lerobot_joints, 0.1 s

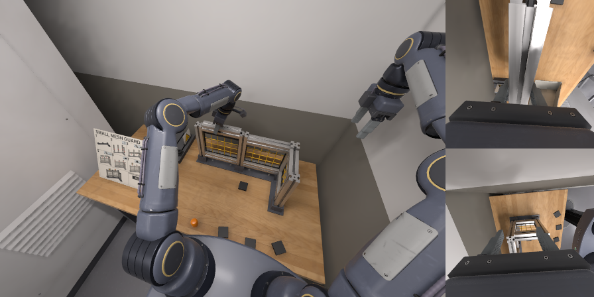R joints -3 36 5 41 -23 104 91, 567 -280 491, 0 0 -100, -100 0 0, 70. L joints 2 54 20 55 -52 86 -68, 625 238 293, 0 28 -96, -100 0 0, 40. Torso joints 578. Base. Camera 49 24 839, 63 20 -75, 31 -95 0
{"right_j1.pos": -2.8, "right_j2.pos": 36.3, "right_j3.pos": 4.7, "right_j4.pos": 40.6, "right_j5.pos": -23.4, "right_j6.pos": 104.2, "right_j7.pos": 90.9, "right_grip.pos": 64, "left_j1.pos": 1.9, "left_j2.pos": 53.7, "left_j3.pos": 20.2, "left_j4.pos": 54.8, "left_j5.pos": -51.7, "left_j6.pos": 85.7, "left_j7.pos": -68.2, "left_grip.pos": 36, "t1.pos": 577.7, "forward.pos": 0.0, "left.pos": 0.0, "turn_left.pos": 0.0}

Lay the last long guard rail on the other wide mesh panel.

{"right_j1.pos": -2.8, "right_j2.pos": 36.3, "right_j3.pos": 4.7, "right_j4.pos": 40.6, "right_j5.pos": -23.4, "right_j6.pos": 104.2, "right_j7.pos": 90.9, "right_grip.pos": 64, "left_j1.pos": 2.1, "left_j2.pos": 54.1, "left_j3.pos": 20.1, "left_j4.pos": 55.1, "left_j5.pos": -51.8, "left_j6.pos": 85.0, "left_j7.pos": -67.9, "left_grip.pos": 0, "t1.pos": 577.7, "forward.pos": -0.1, "left.pos": 0.1, "turn_left.pos": 0.0}
